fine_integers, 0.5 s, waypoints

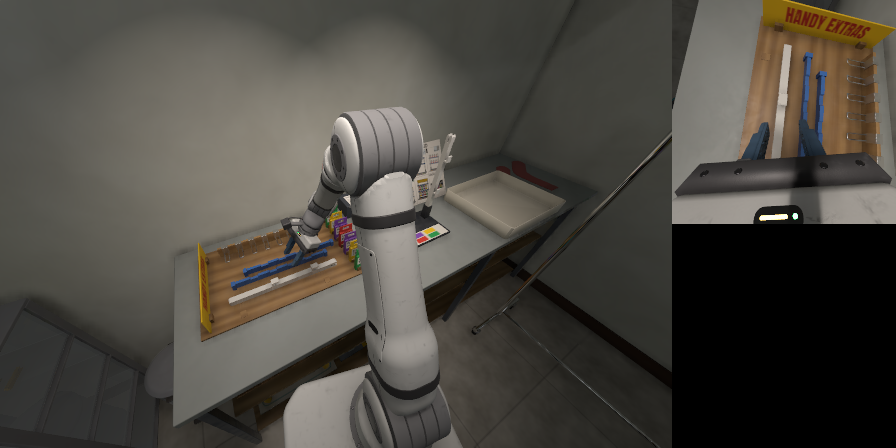R 515 153 141, -3 51 -86, 91 37 19, 42. Base. Head -14 41. Camera 5 129 715, 73 -18 -66, -24 -97 0
51483,15319,14118,-14817,-23309,-6188,4186,0,0,0,-2474,7211

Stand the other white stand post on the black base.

49905,24588,8518,-15848,-19894,-5955,4186,18,1,-2,-2593,7201
